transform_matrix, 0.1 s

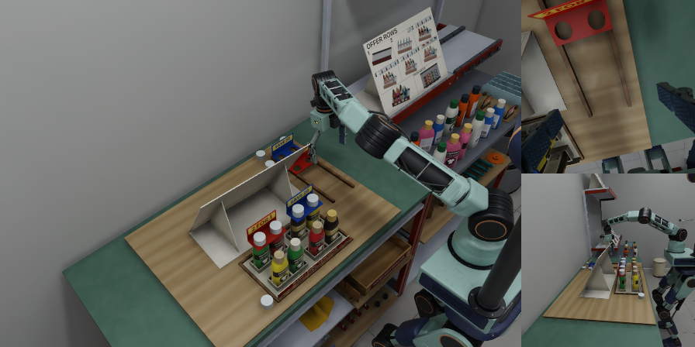R 602 -13 148, -13 0 -99, -2 -100 0, 134. Base. Camera -187 918 1239, 56 -44 -70, -66 -75 -6
matrix: 0.991 -0.019 -0.132 0.602 -0.020 -1.000 -0.002 -0.013 -0.132 0.005 -0.991 0.148; gripper: 0.134
base: 0.000 0.000 0.000

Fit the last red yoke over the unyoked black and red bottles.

matrix: 1.000 -0.014 -0.014 0.655 -0.014 -1.000 0.000 -0.011 -0.014 0.000 -1.000 0.132
